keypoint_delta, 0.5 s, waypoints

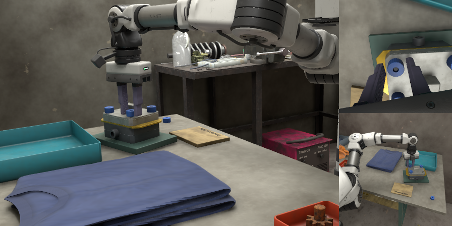R -108 227 1071, -1 100 0, -80 -1 59, 34. Base. Camera 328, -1 22 98, 100 6 0

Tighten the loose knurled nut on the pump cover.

R500500500473500520527500480 B500500500
